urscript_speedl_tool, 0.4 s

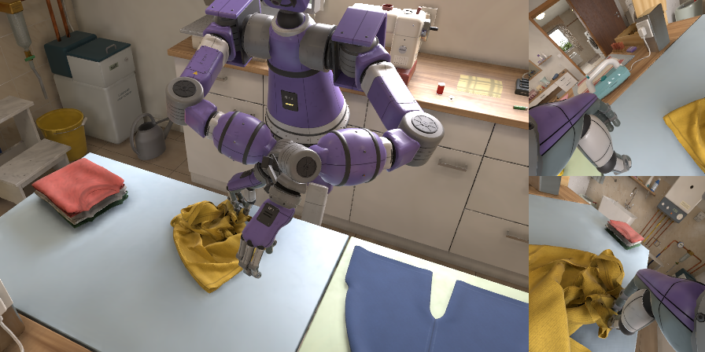R -62 809 900, -2 100 0, -93 -2 36, 1, tips 15 36 125, 21 52 126, 5 52 126, -12 47 122. L -12 707 637, 0 100 0, 65 0 76, 50, tips 15 -14 124, 21 -80 125, 4 -79 126, -12 -80 121. Base. Camera 850, 0 61 79, 100 0 0

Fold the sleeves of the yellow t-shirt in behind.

speedl(in_tool([0.000, 0.035, -0.067, 0.02, 0.00, -0.44]), a=5) # right
rq_move(255) # right
set_thumb([0.000, 0.000, 0.000]) # right
set_index([0.000, 0.000, 0.000]) # right
set_middle([0.000, 0.000, 0.000]) # right
set_ring([0.000, 0.000, 0.000]) # right
speedl(in_tool([0.000, 0.000, 0.000, 0.00, 0.00, 0.00]), a=5) # left
rq_move(122) # left
set_thumb([0.000, 0.000, 0.000]) # left
set_index([0.000, 0.000, 0.000]) # left
set_middle([0.000, 0.000, 0.000]) # left
set_ring([0.000, 0.000, 0.000]) # left
set_base([0.000, 0.000, 0.000])
